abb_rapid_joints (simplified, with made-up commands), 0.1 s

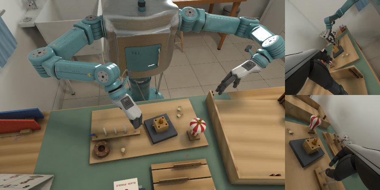R joints 105 41 -84 107 66 -64 41, 594 -105 94, 4 3 -100, 87 49 5, 2, tips 16 34 123, 16 58 124, 7 43 73. L joints 82 77 -54 99 127 -69 -53, 510 313 133, 8 -25 -97, -33 91 -26, 96, tips 15 12 123, 21 -106 124, 4 -106 125. Torso joints 159. Base. Camera 942 -124 668, -64 10 -76, 16 99 -1
T_ROB_R: MoveAbsJ [105.5,41.0,-84.1,107.0,66.3,-63.7,41.4], v10, fine, tool0;
T_ROB_R: g_MoveTo 1.9;
T_ROB_R: Set_thumb [15.8,33.9,123.2];
T_ROB_R: Set_index [16.2,58.3,123.7];
T_ROB_R: Set_middle [6.6,43.2,73.1];
T_ROB_L: MoveAbsJ [81.7,76.7,-54.0,99.2,126.8,-69.2,-52.6], v10, fine, tool0;
T_ROB_L: g_MoveTo 96.0;
T_ROB_L: Set_thumb [15.2,12.0,123.1];
T_ROB_L: Set_index [21.2,-105.7,124.2];
T_ROB_L: Set_middle [4.1,-106.2,125.3];
Set_torso [159.0];
Set_base [0.0,0.0,0.0];

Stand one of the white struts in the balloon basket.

T_ROB_R: MoveAbsJ [104.3,41.2,-84.6,107.3,64.9,-62.8,41.8], v80, fine, tool0;
T_ROB_R: g_MoveTo 0.0;
T_ROB_R: Set_thumb [15.9,34.9,122.8];
T_ROB_R: Set_index [16.4,58.0,123.3];
Set_base [0.0,0.1,0.0];
